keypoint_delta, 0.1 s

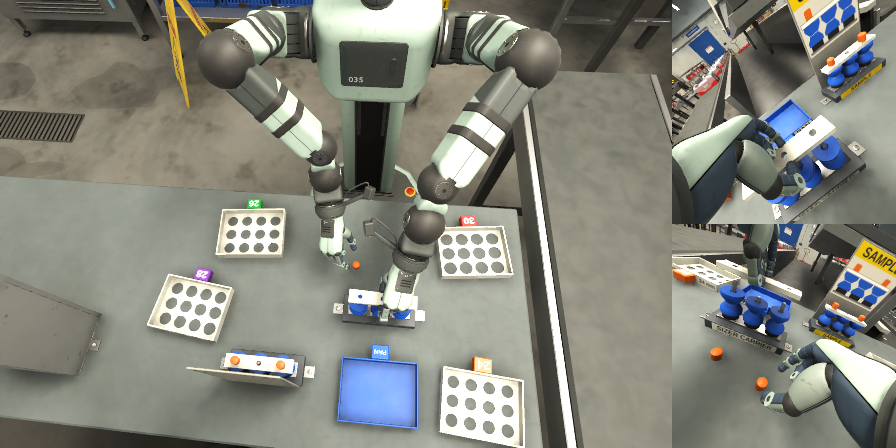R -6 845 325, 39 91 -14, -34 0 -94, 21, tips 13 16 104, 13 62 106, 6 37 63, -9 33 56. L 55 781 204, -27 96 3, 10 0 100, 13, tips 14 -21 90, 15 -55 91, 6 -37 56, -8 -35 50. Base. Camera 1771, -4 90 43, 100 4 0

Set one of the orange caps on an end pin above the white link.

R500501499499499495502499504t500501500i500498500m500500499r500500500 L501501499498501496499501505t500499499i501504499m500500500r500500500 B500500500
